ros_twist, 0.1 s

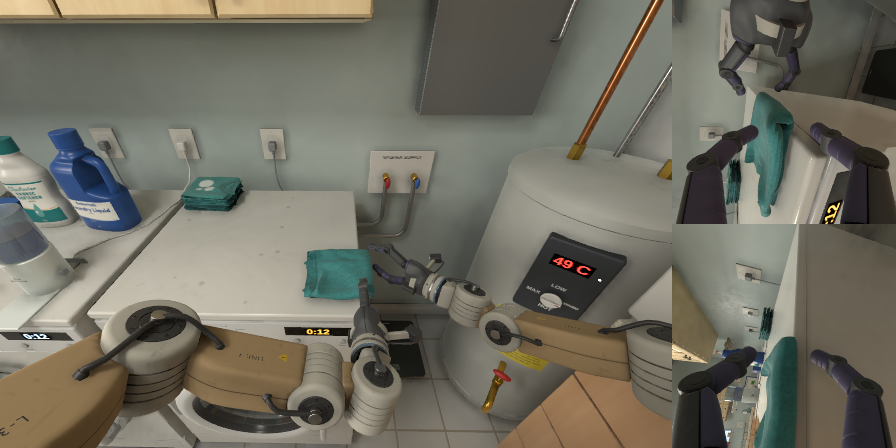R 614 -132 21, 74 67 -11, 3 -20 -98, 57, tips 0 -37 146, 0 36 146. L 482 -93 22, 92 -14 -36, -39 -20 -90, 55, tips 0 36 146, 0 -35 147. Base. Head -3 36. Camera 113 -7 492, 81 -4 -58, -5 -100 0

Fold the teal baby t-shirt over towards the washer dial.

right_twist: {linear: {x: 0.003, y: 0.036, z: 0.000}, angular: {x: 0.00, y: 0.00, z: 0.00}}
right_gripper: {position: 0.057}
right_thumb: {thumb_x: 0.000, thumb_y: 0.000, thumb_z: 0.000}
right_index: {index_x: 0.000, index_y: 0.000, index_z: 0.000}
left_twist: {linear: {x: 0.035, y: -0.007, z: -0.003}, angular: {x: 0.06, y: -0.02, z: -0.03}}
left_gripper: {position: 0.055}
left_thumb: {thumb_x: 0.000, thumb_y: 0.000, thumb_z: 0.000}
left_index: {index_x: 0.000, index_y: 0.000, index_z: 0.000}
cmd_vel: {linear: {x: 0.000, y: 0.000}, angular: {z: 0.00}}
head: {pan: 0.00, tilt: 0.00}
